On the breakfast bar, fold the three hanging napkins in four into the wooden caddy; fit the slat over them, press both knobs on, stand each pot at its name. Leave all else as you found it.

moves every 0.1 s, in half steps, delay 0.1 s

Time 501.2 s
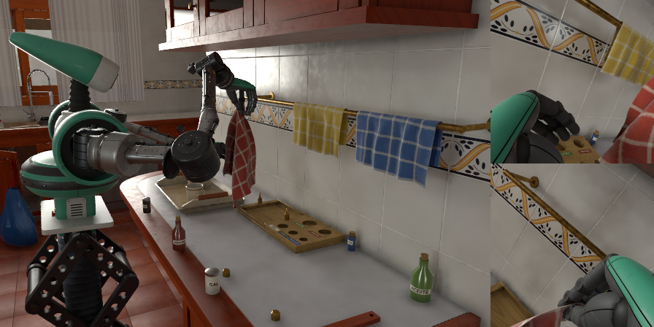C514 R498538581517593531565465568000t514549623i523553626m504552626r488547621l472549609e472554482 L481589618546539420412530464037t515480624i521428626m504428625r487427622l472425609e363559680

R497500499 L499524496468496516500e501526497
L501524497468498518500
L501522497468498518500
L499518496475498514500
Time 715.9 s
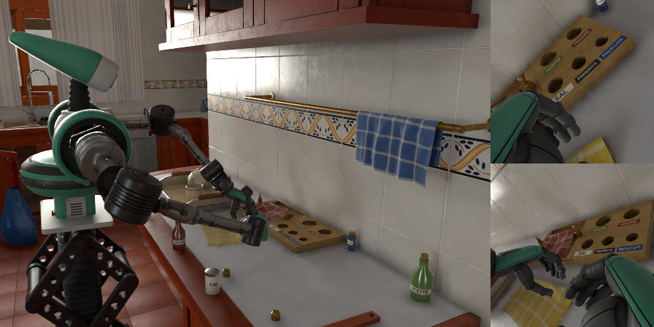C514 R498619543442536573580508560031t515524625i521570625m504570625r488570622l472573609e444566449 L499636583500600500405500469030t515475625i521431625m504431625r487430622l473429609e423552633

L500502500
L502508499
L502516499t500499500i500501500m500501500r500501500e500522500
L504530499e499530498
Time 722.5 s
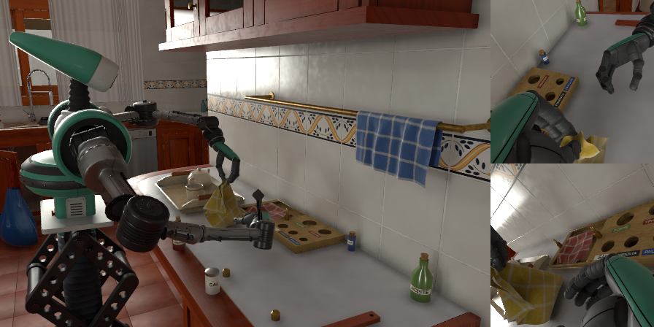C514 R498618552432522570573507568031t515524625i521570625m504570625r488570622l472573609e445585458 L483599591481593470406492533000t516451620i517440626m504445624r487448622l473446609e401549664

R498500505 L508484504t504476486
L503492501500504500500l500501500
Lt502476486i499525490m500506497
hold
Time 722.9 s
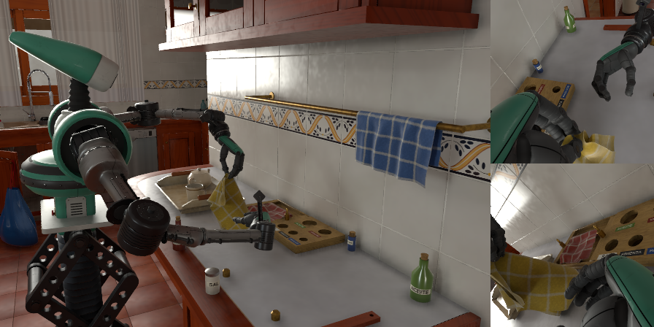C514 R498618553431520570572507569031t515524625i521570625m504570625r488570622l472573609e445588459 L485594592479594472409492541000t518450620i521439626m504448623r487448622l473446609e403549663

Lr500501500
Lt503475485i502526489m501506497l500501500
Li502526489
L501502502
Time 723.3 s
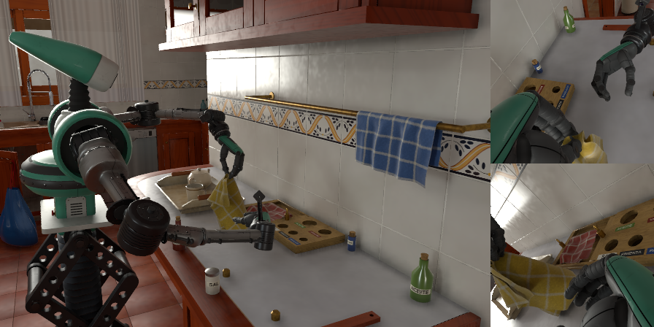C514 R498618553431520570572507569031t515524625i521570625m504570625r488570622l472573609e445588459 L485594592479594472409492541000t517450620i517439626m504448623r487449622l473447609e403549663

Lr500501500
hold
Lt501475485
hold
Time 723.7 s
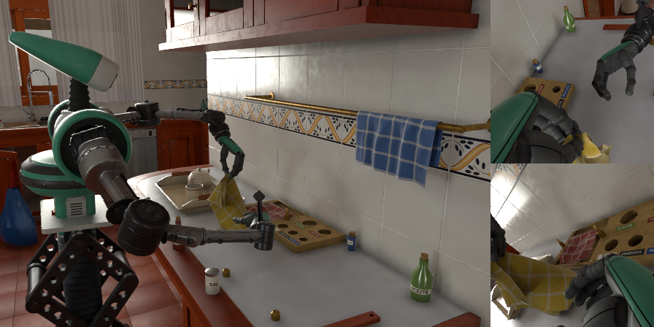C514 R498618553431520570572507569031t515524625i521570625m504570625r488570622l472573609e445588459 L485595592479594472409492541000t519450620i522439627m504450622r487450622l473448609e403550663

hold
hold
hold
hold
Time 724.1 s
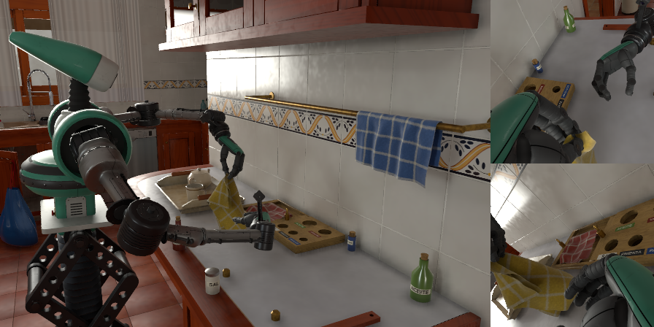C514 R498618553431520570572507569031t515524625i521570625m504570625r488570622l472573609e445588459 L485595592479594472409492541000t519450620i522439627m504450622r487450622l473448609e403550663

hold
hold
hold
hold
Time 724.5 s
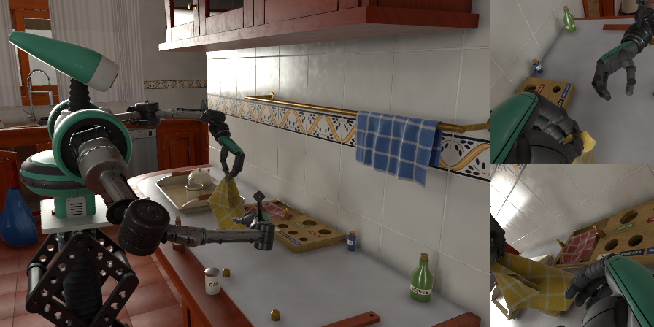C514 R498618553431520570572507569031t515524625i521570625m504570625r488570622l472573609e445588459 L485595592479594472409492541000t519450620i522439627m504450622r487450622l473448609e403550663

hold
hold
hold
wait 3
R503498509
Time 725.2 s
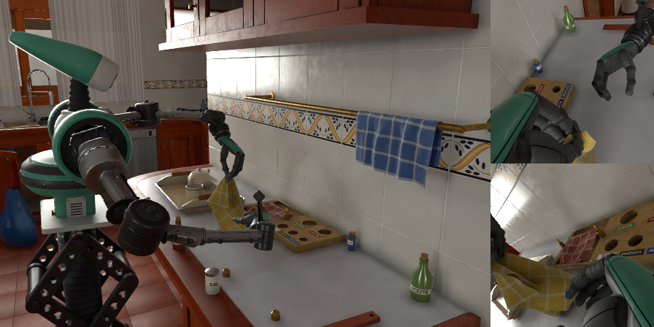C514 R498618553431520570572507569031t515524625i521570625m504570625r488570622l472573609e445588459 L485595592479594472409492541000t519450620i522439627m504450622r487450622l473448609e403550663

R509498524503496501500e510526526
R516498548506492504500e520544552
R518498566507490506500
R513498574508488505500
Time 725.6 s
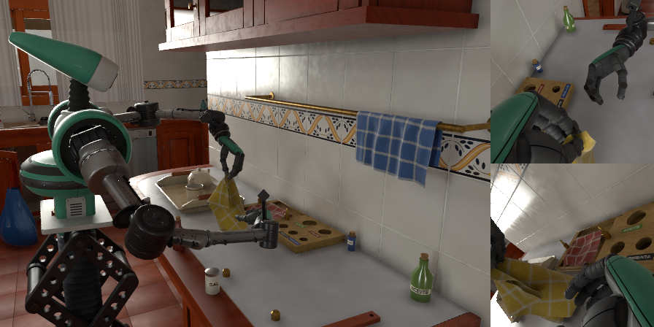C514 R500617559428516568569506572031t515524625i521570625m504570625r488570622l472573609e447592464 L485595592479594472409492541000t519450620i522439627m504450622r487450622l473448609e403550663

R503500571508486505500
R491500567509484507500
R481500563511484507500t500501500i500499500m500499500l500499500 L497498499
R469500561511484507500
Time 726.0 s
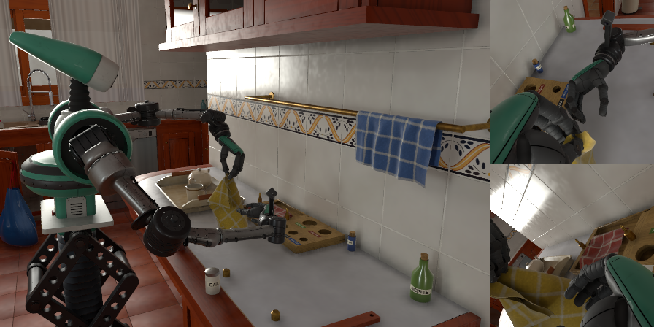C514 R500617574420508560560504580031t515524625i521570625m504570625r488570622l472572609e453599480 L485595592479594472409492541000t519450620i522439627m504450622r487450622l473448609e403550663

R463502556511486507500
R469500542510488505500
R479500525508492504500
R489500511
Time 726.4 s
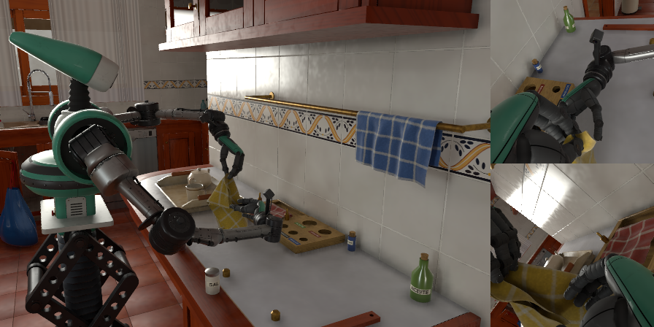C514 R493617584415501552552500585029t515525625i521569625m504569625r488570622l472572609e454603490 L485595592479594472409492541000t519450620i522439627m504450622r487450622l473448609e403550663

R494500502
hold
hold
R497500503r500499500
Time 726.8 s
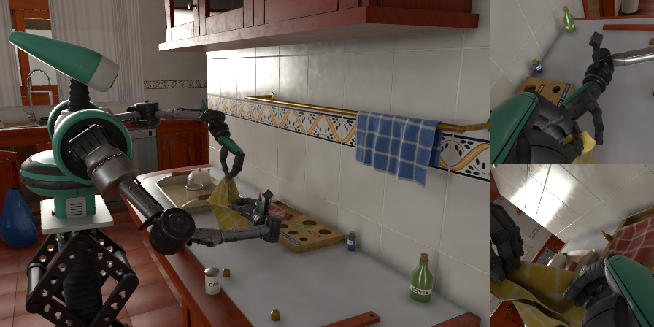C514 R492617584414500551551500586029t515525625i521569625m504569625r488570622l472572609e454604491 L485595592479594472409492541000t519450620i522439627m504450622r487450622l473448609e403550663

R491500505i500499500
R481500511
R473498514t500501500i500499500m500499500r500499500l500499500e493502488
R470498517
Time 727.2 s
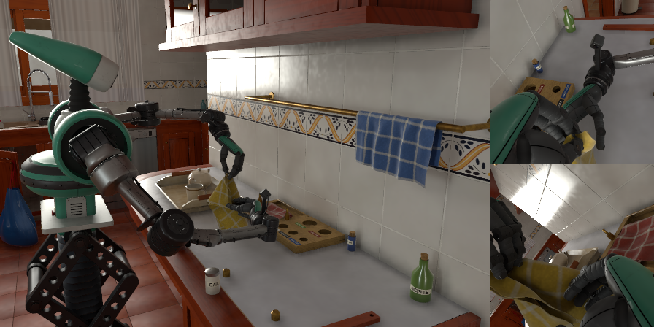C514 R490617586414500551551500586029t515525625i521569625m504569625r488569622l472572609e453604490 L485595592479594472409492541000t519450620i522439627m504450622r487450622l473448609e403550663

R470500516
R477500513
R486500509
hold
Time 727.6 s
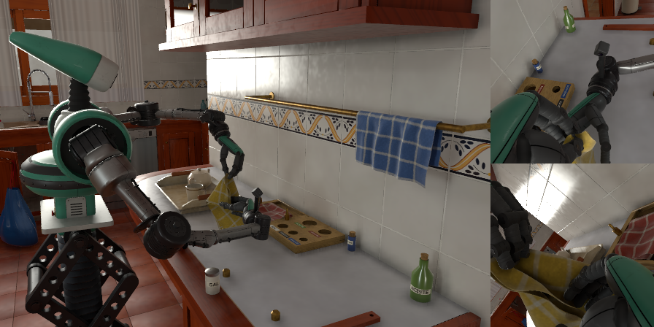C514 R484617589414500551551500586027t515525625i521568625m504568625r488569622l472571609e452605488 L485595592479594472409492541000t519450620i522439627m504450622r487450622l473448609e403550663

hold
hold
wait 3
Rt500504500i500497500m500497500r500497500l501497500
Rt500506500i500495500m500495500r500495500l501495500
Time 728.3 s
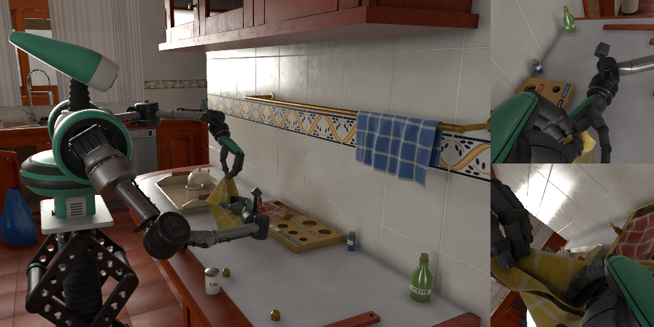C514 R484617589414500552552500586027t515525625i521568625m504568625r488569622l472571609e451605488 L485595592479594472409492541000t519450620i522439627m504450622r487450622l473448609e403550663

Rt500506500i500495500m500495500l500495500
Rt500506500i500495500m500495500r500495500l500495500
Rt500506500i500495500m500495500r499495500l500495500
Rt500506500i500495500m500495500r499495500l500495500
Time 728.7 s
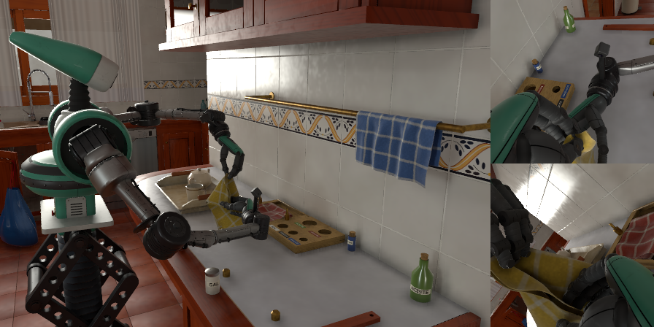C514 R484617589414500552552500586015t515532625i521563625m504562625r488563622l472565609e451605488 L485595592479594472409492541000t519450620i522439627m504450622r487450622l473448609e403550663

Rt500506500i500495500m500495500r500495500l500495500
Rt500506500i500495500m500495500r500495500l500495500
Rt500506500i500495500m500495500r500495500l500495500
Rt500507500i500494500m500495500r500495500l500494500
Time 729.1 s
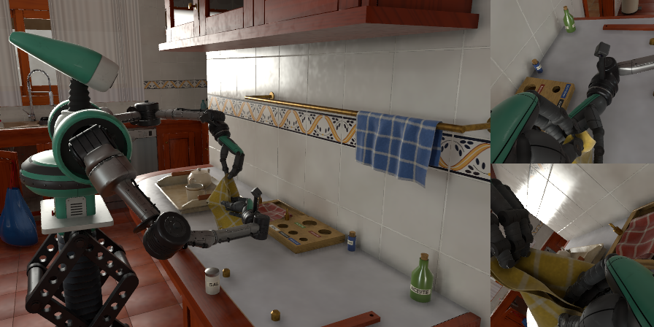C514 R484617589414500552552500586002t515539625i521557626m504556625r487557622l472559609e451605488 L485595592479594472409492541000t519450620i522439627m504450622r487450622l473448609e403550663

Ri500494500m500495500r500495500l500494500
Rt500506499i500492499m500494500r500495500l500494500
Rt500507498i500494498m500498499r500495500l500495500
Rt501522492i499488495m501495497
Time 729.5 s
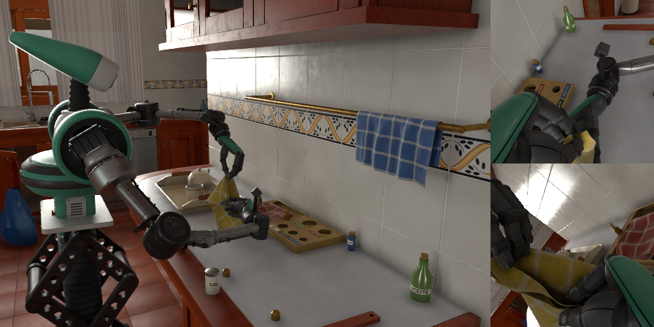C514 R484617589414500552552500586000t515540626i521554627m504551626r487551622l472552610e451605488 L485595592479594472409492541000t519450620i522439627m504450622r487450622l473448609e403550663

Rt503537484i498481492m501492495
Rt505545475i497475488m501488493
hold
Ri499474488
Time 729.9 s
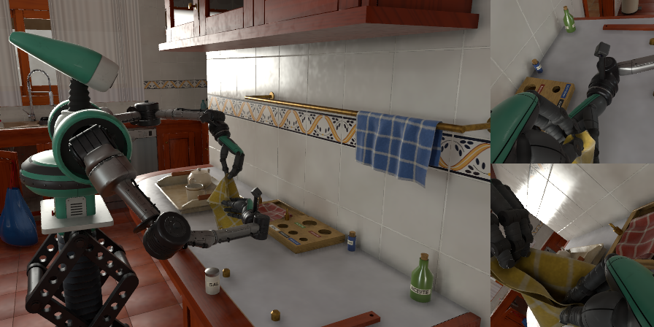C514 R484617589414500552552500586000t515543625i520554627m503551626r487547622l472549610e451605488 L485595592479594472409492541000t519450620i522439627m504450622r487450622l473448609e403550663

Rm503490494
Rt506541477
hold
hold
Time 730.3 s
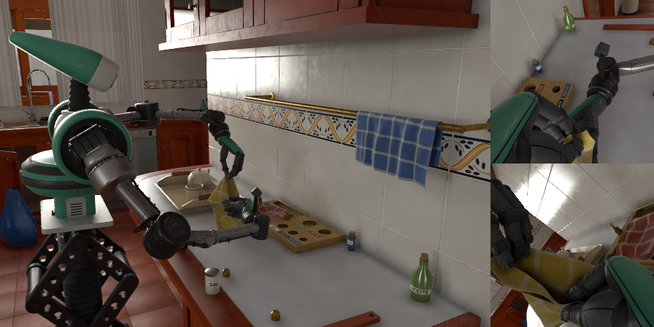C514 R484617589414500551551500586000t516546625i522556627m505551626r487547622l472549610e451605488 L485595592479594472409492541000t519450620i522439627m504450622r487450622l473448609e403550663

hold
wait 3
R499498498
R499494498499502496500 L499496503500498500500
R500490500497502491500 L498492507497496499500
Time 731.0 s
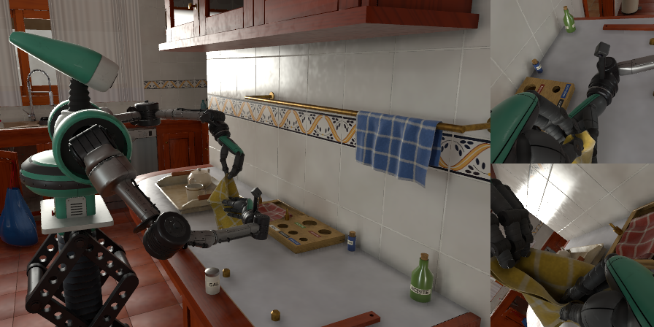C514 R484617589414500551551500586000t517546625i523556627m506552626r487547622l472549610e451605488 L485595592479594472409492541000t519450620i522439627m504450622r487450622l473448609e403550663

R500480500492506484500 L497486514493492498500
R501472502490508478500 L494482519489488498500
R501466502489510476500 L493478522489486498500
R501466502489510476500 L493476522490488495500
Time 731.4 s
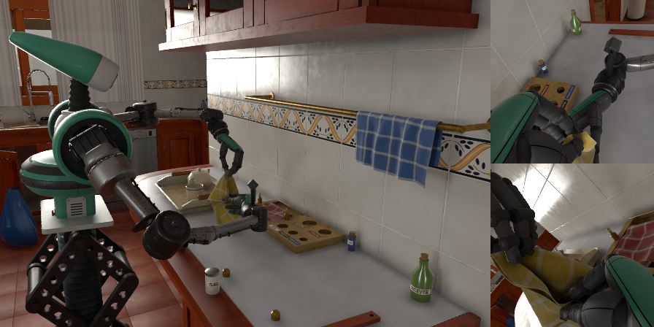C514 R484614589417511554555499584000t517546625i523556627m506552626r487547622l472549609e452603484 L485592595481592467407494536000t519450620i522439627m504450622r487450622l473448609e400550665

R502466499488510474500 L495478521490488495500
R503466501488510474500 L497480520490486495500e471496519
R503466503489512476500 L495480521490486495500e474490516
R501466504489512476500 L495478521490486495500e470494517
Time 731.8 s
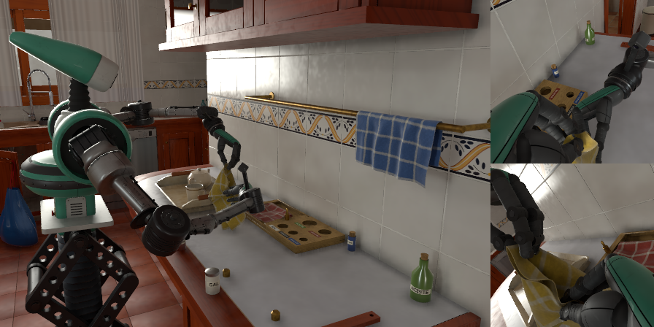C514 R485608590425531558560495580000t517546625i523556627m506552626r487547622l472549609e454597477 L484588599488590458404500527000t519450620i522439627m504450622r487450622l473448609e394550669

R501464502487510477500 L495478521492486495500
R501464502487510477500 L494480519493486494500
R503462503489512476500e516454479 L496478518493486492500
R504464505489512476500 L496478518493486492500
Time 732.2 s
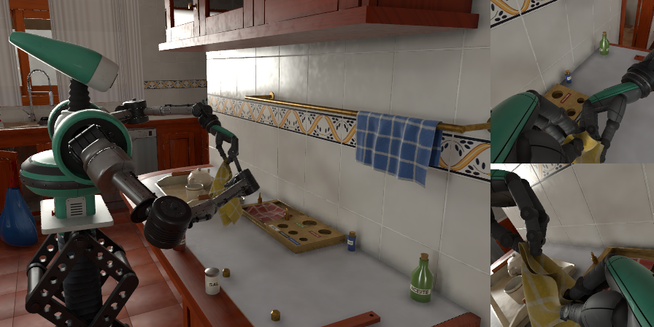C514 R486601591436548561565492575000t517546625i523556627m506552626r487547622l472549609e456589472 L483583603496588452402505517000t519450620i522439627m504450622r487450622l473448609e388548673

R504464505486512475500 L496480518493484492500
R503462507485510476500 L496478518492484490500
R503462507485510478500 L496480518492484490500
R503462507487510477500 L497482520493484492500l500501500
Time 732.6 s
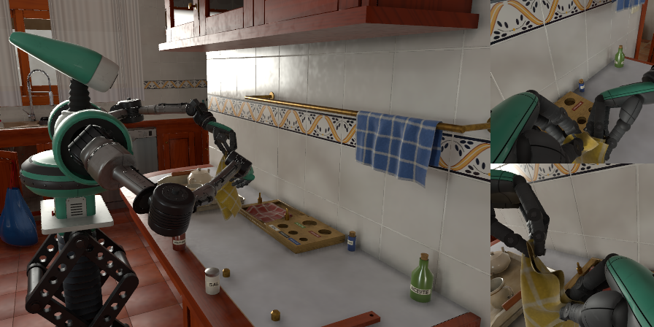C514 R487594592451563560570487571000t517546625i523556627m506552626r487547622l472549609e459580469 L483579606507585447401512506000t519450620i522439627m504450622r487450622l473448609e382548676

R505464507486512475500 L497484520493484492500
R505466509486512475500 L496486518493486492500
R506466511487512477500 L497490520493488492500
R507468512487512477500 L500492523495488491500
